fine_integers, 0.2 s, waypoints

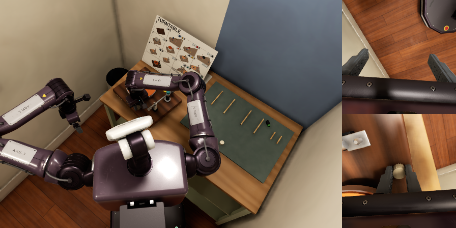R 510 16 63, 1 0 -100, -49 87 0, 22. L 382 302 189, 0 0 -100, -94 -34 0, 110. Base. Camera -188 -26 1293, 46 -10 -88, -9 -99 6
50981,1607,6316,-7944,30303,39,2198,38188,30173,18892,-25741,17998,-63,11000,0,0,0

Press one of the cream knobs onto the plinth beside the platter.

50890,1512,5147,-7963,30390,98,1225,38358,30199,18831,-25748,18004,-35,11000,-5,14,4
